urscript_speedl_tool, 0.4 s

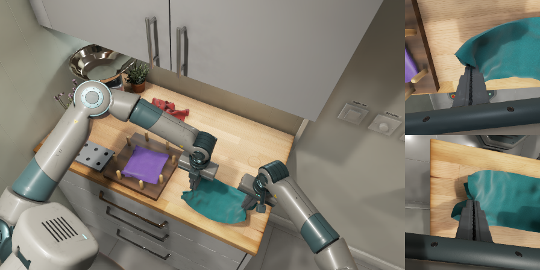R 219 1004 459, -13 99 9, -91 -15 40, 2. L 30 1004 529, -6 100 0, 93 6 -37, 2. Base. Camera 1092, 5 79 61, 100 -6 0

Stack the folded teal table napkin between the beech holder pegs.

speedl(in_tool([-0.002, 0.067, -0.078, -0.06, -0.04, -0.03]), a=5) # right
rq_move(247) # right
speedl(in_tool([0.008, -0.035, -0.088, 0.01, -0.05, 0.00]), a=5) # left
rq_move(247) # left
set_base([0.000, 0.000, 0.000])
